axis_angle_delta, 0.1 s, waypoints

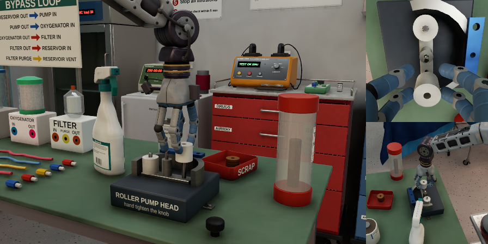R 656 -249 140, 0 0 -100, 100 0 0, 32, tips 18 -24 147, 18 24 146, -18 25 147, -18 -25 147. Base. Camera -42 -624 352, 87 45 -20, 46 -89 0

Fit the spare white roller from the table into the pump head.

position: 0.0 0.0 0.0; gripper: 3.3; thumb: 0.0 -0.1 0.0; index: 0.0 0.0 0.0; middle: 0.0 -0.6 -0.2; ring: 0.0 0.6 -0.2
base: 0.0 0.0 0.0
